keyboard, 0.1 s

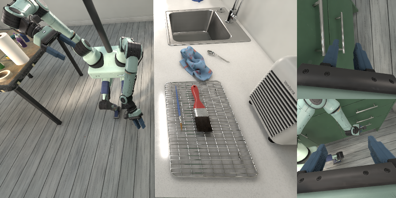R -420 361 596, 74 66 -12, -16 0 -99, 94. L -112 863 426, 37 74 -56, -79 57 23, 36. Camera 1222, -6 79 61, 100 7 0

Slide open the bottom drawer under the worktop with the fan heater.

L> d7 f19 k1 q2 l2 x2
